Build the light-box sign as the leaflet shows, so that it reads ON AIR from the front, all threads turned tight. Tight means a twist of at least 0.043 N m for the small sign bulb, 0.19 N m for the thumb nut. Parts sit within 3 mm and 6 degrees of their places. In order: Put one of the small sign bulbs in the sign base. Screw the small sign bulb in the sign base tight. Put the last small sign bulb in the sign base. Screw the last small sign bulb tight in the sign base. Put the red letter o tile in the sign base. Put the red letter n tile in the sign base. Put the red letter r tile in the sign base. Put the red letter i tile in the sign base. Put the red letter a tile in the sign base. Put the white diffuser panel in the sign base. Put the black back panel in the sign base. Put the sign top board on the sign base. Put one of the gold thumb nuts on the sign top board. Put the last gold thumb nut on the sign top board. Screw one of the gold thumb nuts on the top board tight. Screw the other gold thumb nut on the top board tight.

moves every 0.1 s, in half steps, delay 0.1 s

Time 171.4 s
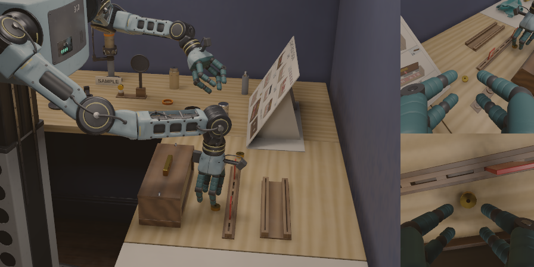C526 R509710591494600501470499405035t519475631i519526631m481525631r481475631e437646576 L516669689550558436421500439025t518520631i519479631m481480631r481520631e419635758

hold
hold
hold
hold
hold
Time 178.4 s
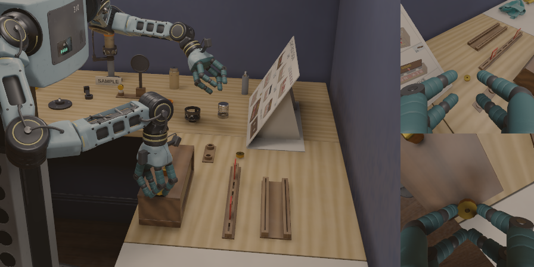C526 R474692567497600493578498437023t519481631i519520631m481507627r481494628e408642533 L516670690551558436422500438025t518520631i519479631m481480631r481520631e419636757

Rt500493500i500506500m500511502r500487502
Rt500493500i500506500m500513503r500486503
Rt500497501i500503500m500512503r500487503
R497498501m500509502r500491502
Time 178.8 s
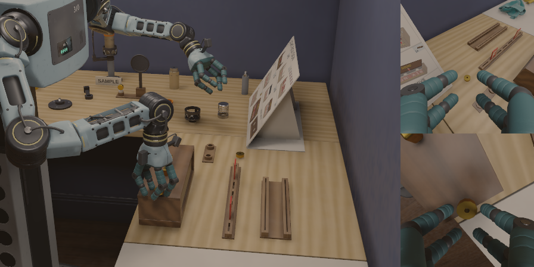C526 R474693567497600493578498437036t519474631i519526631m481517629r481483630e408642533 L516670690551558436422500438025t518520631i519479631m481480631r481520631e419636757

Rt500501500i500499500
hold
Rr500498500
hold
Rm500501500
hold
R498496499 L500500496t500505500i500495500m500495500r500505500
R497474496501502498500 L514508478502492501500
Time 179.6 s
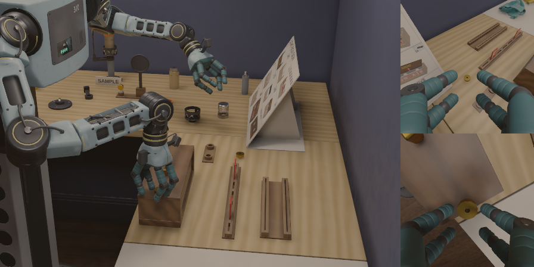C526 R474692567497600493578498437034t519475631i519525631m481524631r481475631e408642533 L516670690551558436422500438025t518520631i519479631m481480631r481520631e419636757

R496448491502504492500t500505500i500495500m500496500r500505500 L532518456504482505500
R493426471509514475500 L552526431505472507500t500502500
R489418450519524458500m500496500 L567534414507464508500e590558445
R484428431528534442500t500504499i500493498m500493499r500507498 L575536402506460506500
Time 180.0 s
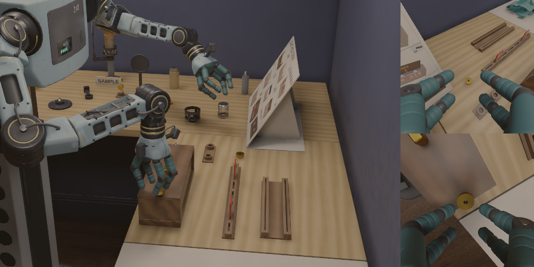C526 R474685565502600495576495435028t519478631i519522631m481522631r481478631e406640531 L521673684554560442427499431034t518525631i519475631m481475631r481525632e427635757

R479442422534538434500t500501500i500499500m500500501r500501500 L574540397505458503500
R480454418540538433500m500500501 L556560412504466500500
R483460424543534435500 L537584438503476499500
R487466438541528443500e428266485 L519596467
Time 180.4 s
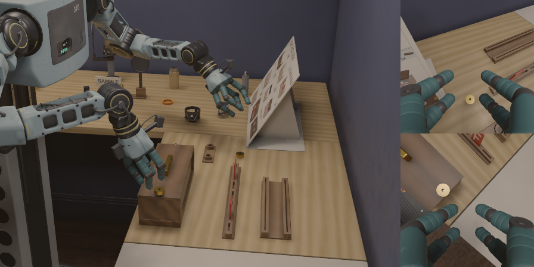C526 R472675553537592510556486418022t519481631i519519631m481520631r481481630e380624519 L534681668564564457445499417035t518526631i519474631m481475631r481525632e439652739

R491468451539522451500e474310506 L507596488
R492474452536520456500e478390515 L501592498
R493484448530520462500e463470513 L499580502
R493496448524518470500 L497568501
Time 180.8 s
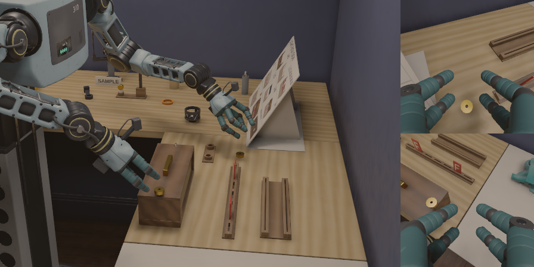C526 R471670544565573524541493409023t519480631i519520631m481520632r481481631e370591518 L537697664566564461449500414035t518526631i519474631m481475631r481525632e438659730

R493506464520514477500 L496554500
R496508482513506485500 L497536501
hold
hold
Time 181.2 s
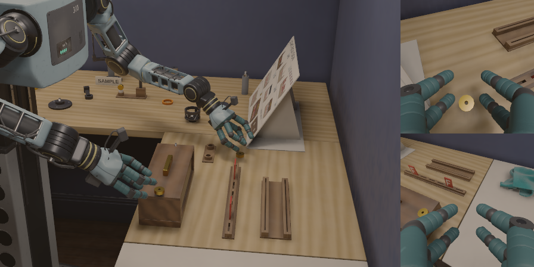C526 R470669536577558526531500405023t519480631i519520631m481520632r481481631e363596519 L537707664566564461449500414035t518526631i519474631m481475631r481525632e438661728

hold
hold
L497498501
hold
hold
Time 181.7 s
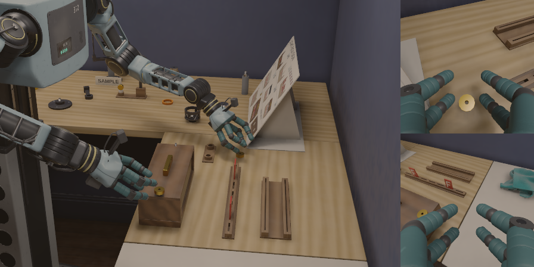C526 R470670537578557526532500405023t519480631i519520631m481520632r481481631e363597519 L537708664566564461449500414035t518526631i519474631m481475631r481525632e437661727

R498498503 L500500504
hold
hold
hold
hold
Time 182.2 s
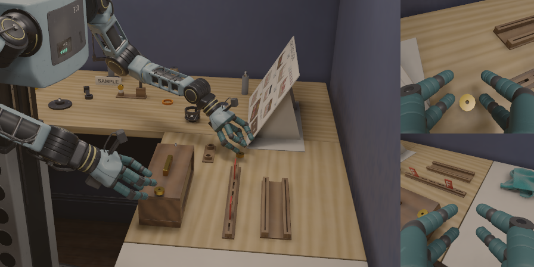C526 R470669537578557526532500405023t519480631i519520631m481520632r481481631e363597519 L537708664566564461449500414035t518526631i519474631m481475631r481525632e438661728

L497510501
L497520501
L497528501
L499530502
L499522502e506500494
